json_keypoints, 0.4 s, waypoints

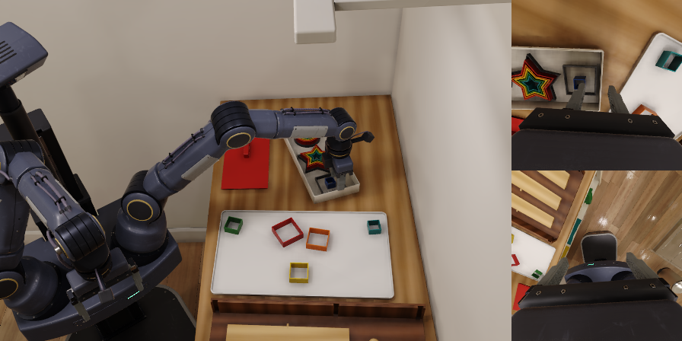R 377 7 311, 0 0 -100, 0 -100 0, 110. L 229 715 70, 0 0 -100, 94 -33 0, 43. Base. Camera 1091 2 1358, -60 31 -74, 53 84 -8
{"right": {"points": [376.8, 6.8, 430.6, 376.8, 71.6, 310.5, 376.7, -58.4, 310.8]}, "left": {"points": [228.6, 715.1, 190.2, 258.6, 704.9, 70.2, 199.0, 725.6, 70.2]}, "base": [0.0, 0.0, 0.000]}

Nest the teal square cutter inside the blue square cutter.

{"right": {"points": [377.2, 7.1, 430.5, 377.2, 72.0, 310.4, 377.2, -58.0, 310.5]}, "left": {"points": [386.7, 719.5, 178.7, 415.1, 703.7, 58.8, 359.3, 735.5, 58.6]}, "base": [0.0, 0.1, 0.000]}
